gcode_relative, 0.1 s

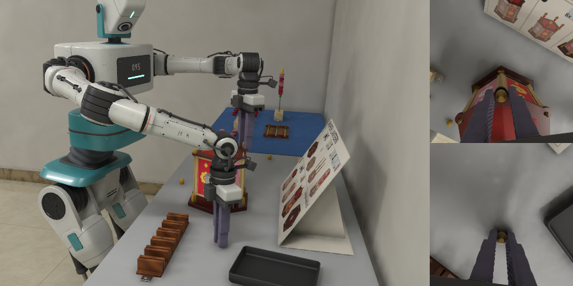R 560 -272 16, 0 0 -100, 70 -71 0, 16. L 520 45 190, 0 0 -100, 75 -67 0, 24. Base. Camera 869 -1168 559, -33 90 -28, 93 36 3

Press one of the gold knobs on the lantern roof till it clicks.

T1 G91 G1 X0.0 Y0.0 Z0.0 A0.0 B0.0 C0.0 S0.0
T2 G91 G1 X0.0 Y0.0 Z7.0
